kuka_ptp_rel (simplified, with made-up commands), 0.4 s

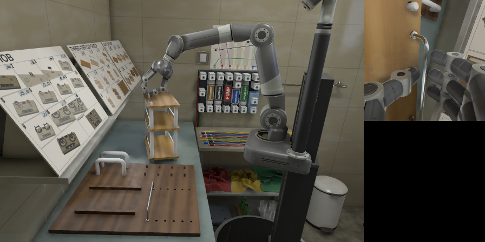R joints -2 10 4 94 4 58 -55, 675 128 364, 44 31 -85, 69 50 53, 11, tips 0 -18 176, 30 16 178, 0 16 178, -30 15 179. Torso joints 693. Camera 68 1226 647, 34 -88 -33, -93 -37 3

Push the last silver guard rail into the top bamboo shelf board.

PTP_REL {A1 0.23, A2 -2.82, A3 -0.16, A4 0.08, A5 -1.30, A6 3.23, A7 -0.31}
GRIP(17.9)
SET_thumb({thumb_x 0.0, thumb_y 0.9, thumb_z 0.0})
